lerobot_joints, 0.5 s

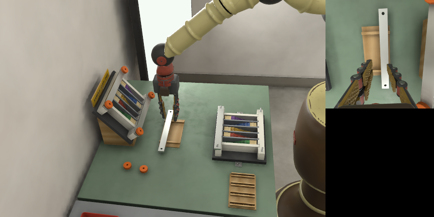R joints -4 31 28 71 0 50 -87, 702 48 81, -2 0 -100, 100 1 -2, 35. Torso joints 186. Base. Camera 451 1081 1022, 20 -73 -65, -98 -19 -8
{"j1.pos": -4.0, "j2.pos": 31.3, "j3.pos": 27.6, "j4.pos": 71.3, "j5.pos": 0.1, "j6.pos": 50.3, "j7.pos": -86.5, "grip.pos": 27, "t1.pos": 186.1, "forward.pos": 0.0, "left.pos": 0.0, "turn_left.pos": 0.0}

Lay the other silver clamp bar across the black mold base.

{"j1.pos": -4.0, "j2.pos": 33.6, "j3.pos": 27.2, "j4.pos": 69.2, "j5.pos": 0.1, "j6.pos": 49.7, "j7.pos": -86.5, "grip.pos": 27, "t1.pos": 186.1, "forward.pos": 0.1, "left.pos": 0.0, "turn_left.pos": 0.0}
